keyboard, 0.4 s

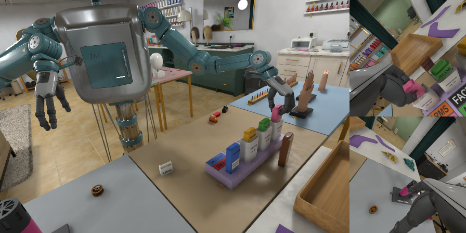R -383 215 500, 0 100 0, 12 0 -99, 96, tips 15 -12 123, 21 106 124, 4 106 125. L 387 347 660, 0 100 -1, -61 1 79, 18, tips 16 -30 124, 22 -63 125, 4 -63 125. Base. Camera 1316, -5 45 89, 99 10 0

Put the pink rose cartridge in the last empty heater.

L> f18 x14
